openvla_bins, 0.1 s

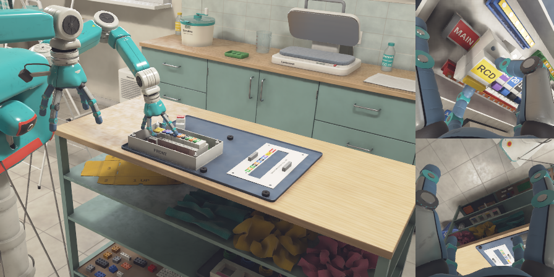R -322 -54 1054, -4 91 41, 25 -38 89, 126, tips 0 -73 123, 72 0 123, 0 72 123, -72 0 123. L -186 -29 1731, 15 89 44, 56 -44 70, 38, tips 0 25 121, 85 0 117, 0 -26 122, -84 0 118. Base. Camera 756, 4 -91 -40

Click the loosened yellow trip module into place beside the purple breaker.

128 128 128 128 128 128 255 128 128 128 128 128 128 128 128 128 128 128 128 128 125 128 126 128 129 46 128 128 128 126 128 129 128 128 128 128 128 128 128 128 128
